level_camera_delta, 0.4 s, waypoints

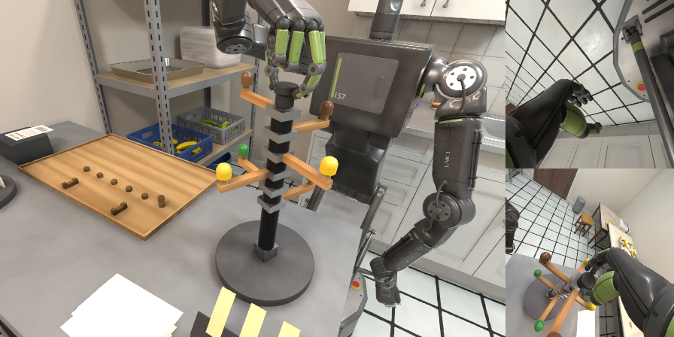R 59 86 396, 2 100 -1, 69 -2 -72, 37, tips 15 21 124, 24 74 125, 6 72 126, -10 40 66, -21 39 60. L 572 866 620, 57 49 65, -2 -79 61, 50, tips 15 -14 125, 21 -79 126, 4 -80 125, -12 -80 122, -28 -82 109. Base. Camera 1327, 4 51 86, 100 -7 0

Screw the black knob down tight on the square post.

R502500500499470500496t500499500i500492500m500497500r500500500l500500500 L501500500500500500499t500501500i500500500m500501500r500500500l500500500 B500500500
